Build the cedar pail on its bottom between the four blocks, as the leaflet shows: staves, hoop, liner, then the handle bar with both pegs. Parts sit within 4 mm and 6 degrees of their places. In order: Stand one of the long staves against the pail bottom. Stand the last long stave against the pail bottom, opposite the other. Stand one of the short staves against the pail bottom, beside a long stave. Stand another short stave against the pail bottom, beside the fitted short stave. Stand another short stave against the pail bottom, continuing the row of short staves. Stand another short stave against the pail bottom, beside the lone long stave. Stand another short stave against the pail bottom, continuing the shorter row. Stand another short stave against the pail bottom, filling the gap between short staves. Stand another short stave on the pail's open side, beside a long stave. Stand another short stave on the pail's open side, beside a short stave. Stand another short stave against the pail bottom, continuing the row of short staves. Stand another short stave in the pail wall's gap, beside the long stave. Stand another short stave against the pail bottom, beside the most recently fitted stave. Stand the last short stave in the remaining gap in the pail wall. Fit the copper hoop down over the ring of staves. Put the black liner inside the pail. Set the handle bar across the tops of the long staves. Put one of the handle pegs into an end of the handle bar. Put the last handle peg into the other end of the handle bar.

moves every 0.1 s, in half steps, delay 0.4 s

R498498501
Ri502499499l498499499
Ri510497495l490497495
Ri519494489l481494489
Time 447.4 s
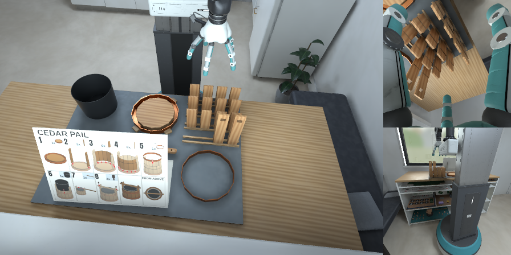C556 R523647424500600500600500497158t500410647i585472647m553573647r447573647l415472647e494518496

Ri518494489l482494489
Ri516495489l484495489
Ri512496491l488496491
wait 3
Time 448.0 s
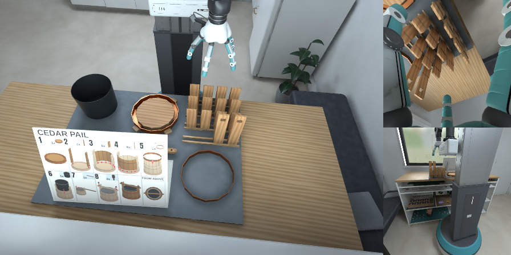C556 R523647424500600500600500497158t500410647i603466637m553573647r447573647l397466637e494518496

B498495500
B494485500
B491475500
B490472500
B492479500
hold
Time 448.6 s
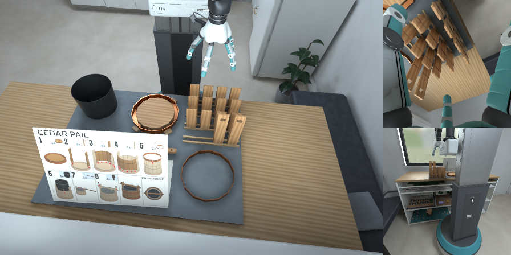C556 R523647424500600500600500497158t500410647i613463629m553573647r447573647l387463629e493518496

R511502499
hold
hold
hold
hold
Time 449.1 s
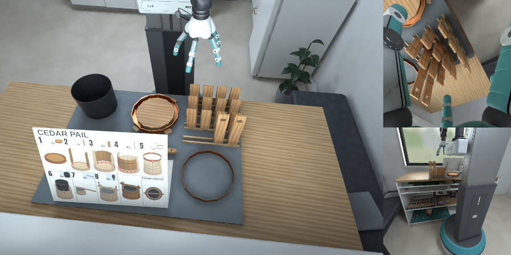C556 R510647429500600500600500497158t500410647i613463629m553573647r447573647l387463629e482518501

hold
hold
R501498498500506500500t500501500m499499500r501499500
R499498496500512500500t500505500m497496500r503496500
R500498494500516500500t500508500m496494500r504494500
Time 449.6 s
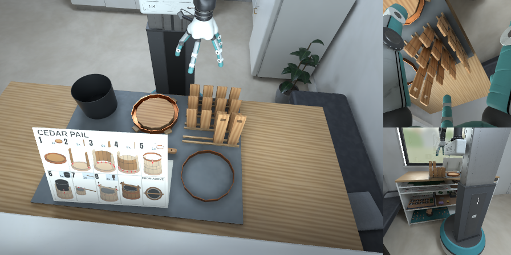C556 R512647428500600500600500497158t500410647i613463629m553573647r447573647l387463629e483518500

R501498490500518500500t500510500m495492500r505492500
R505500483500522500500t500510500m494492500r506492500
R507500477500526500500t500508500m494492500r506492500
R510498472500530500500t500506500m494492500r506492500
R512498464498534499500t500505500m494491500r506491500
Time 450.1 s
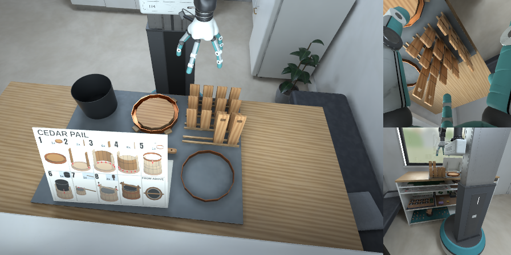C556 R513647427500600500599500489154t500415647i613463629m550569647r450569647l387463629e483519500

R513498460498538499500t500506500m494491500r506491500
R514498456500540500500t500506500m494491500r506491500
R517498449500538500500t500507500m493491500r507491500
R518500443498538499500t500508500m493491500r507491500
R520500443498538499500t500508500m493491500r507491500
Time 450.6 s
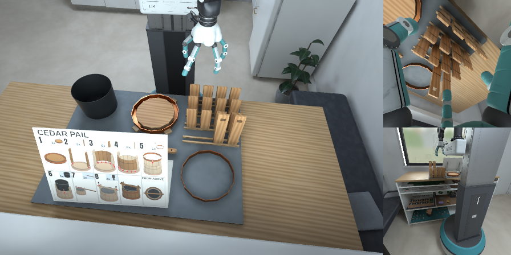C556 R516647420500600500593501463125t500428647i613463629m541556647r459556647l387463629e486521494

R521500441498536499500t500508500m493491500r507491500
R521502441498536499500t500508500m493491500r507491500
R519506441499538498500t500509500m493490500r507490500
R518508443501538498500t500510500m493490500r507490500
R520510443500538500500t500510500m493490500r507490500
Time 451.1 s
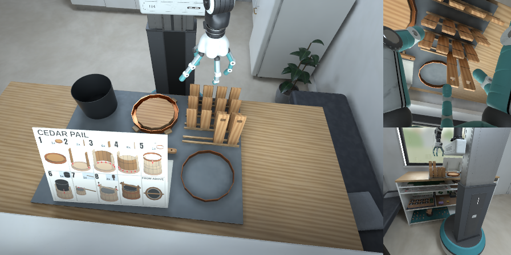C556 R521647405499600500572501431095t500439647i613463629m531543647r469543647l387463629e490527483

R518516449498538499500t500511500m493490500r507490500
R515522454498538499500t500511499m496495499r504495499
R513522460498536499500t500511499m496495499r504495499
R512522464498534499500t500511500
R510522472498530499500t500511500
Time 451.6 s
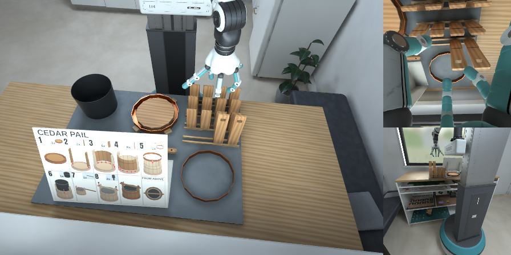C556 R527650388500600501543501410063t500453647i613463629m521529647r479529647l387463629e495537470

R507522477498528499500t500506498i499500501m496494498r504494498l501500501
R505520483498524499500t500501500i500501500m500499500r500499500l500501500
R503516488500518500500t500501501i500500499l500500499
R502514492500516500500t500507498i499500501m497496498r503496498l501500501
R500514494498514499500t500500501i502499498m501501501r499501501l498499498
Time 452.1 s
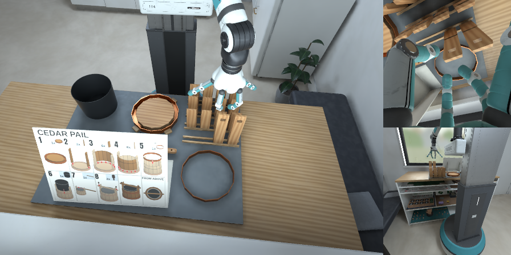C556 R532656377500600500513501401041t500468647i613463629m516522646r484522646l387463629e498547461

Rt500502499m499500500r501500500
Rt500498501m502503501r498503501
Rm501502501r499502501
R499498504
hold
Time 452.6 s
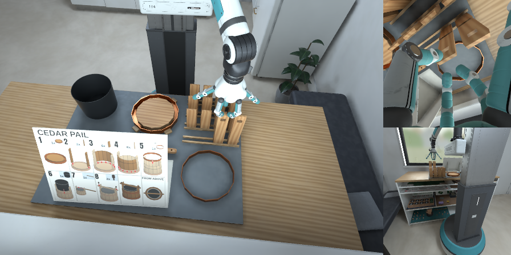C556 R533662372499600500492500400030t500476645i610464632m513518645r487518645l390464632e500552457

hold
R497496503
hold
R497496503
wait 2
R496510501t500503501m498497500r502497500
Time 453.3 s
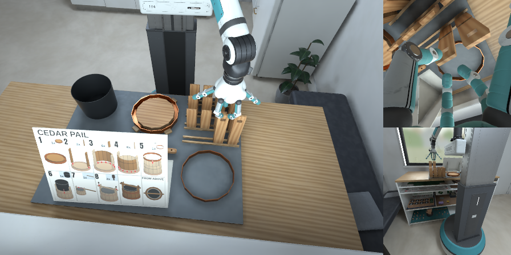C556 R533662372500600500491500400035t500474646i612464630m515521647r485521647l388464630e500552457

R494526500501502498500t500504501m497496500r503496500
R494536500t500505500m497495500r503495500
R497538503500500500500t500506500m497495500r503495500
R499538504t500506500m497495500r503495500
R499538504t500505500m496495500r504495500
R497536503t500506500m496495500r504495500
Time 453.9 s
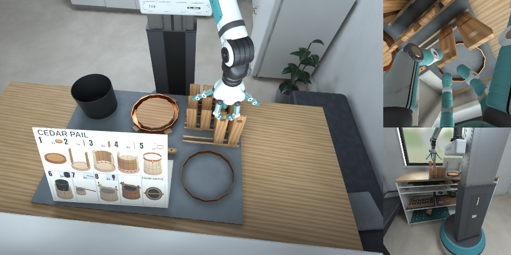C556 R533665372500600500491500400031t500477647i612464630m514519647r486519647l388464630e500553456

R498530501t500506499m496495499r504495499
R498516501t500506499m496495499r504495499
Rt500502499m499498499r501498499
Rt500507496i500501500m496494496r504494496l500501500
Rt500513492i497501503m493490493r507490493l503501503
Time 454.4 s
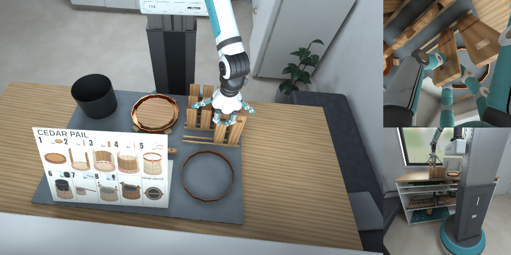C556 R533676372500600500491500400014t500485647i612464630m509512647r491512647l388464630e501559453

Rt500517489i494502505m492487491r508487491l506502505
Ri493502505l507502505
R497488503i493502505l507502505
R497478503500496500500i494502504l506502504
R487466503500486500500i494502504l506502504
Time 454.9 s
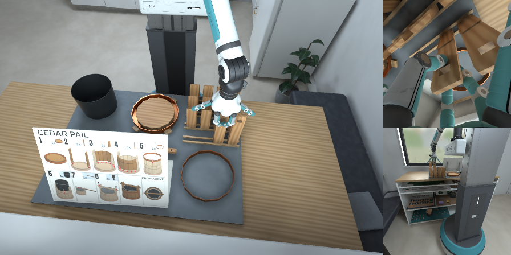C556 R533678372500600500491500400008t500488647i610465632m507510647r493510647l390465632e501560452

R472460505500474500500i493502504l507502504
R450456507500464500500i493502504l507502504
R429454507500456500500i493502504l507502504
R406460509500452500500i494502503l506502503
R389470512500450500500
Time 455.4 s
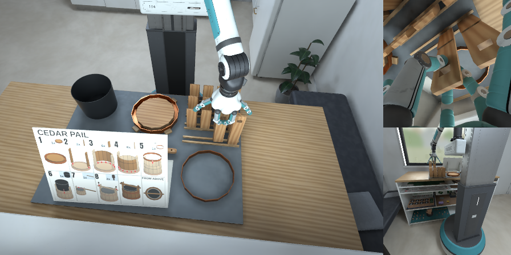C556 R532674372500600500496500400007t500488646i600468639m507510646r493510646l400468639e500557453

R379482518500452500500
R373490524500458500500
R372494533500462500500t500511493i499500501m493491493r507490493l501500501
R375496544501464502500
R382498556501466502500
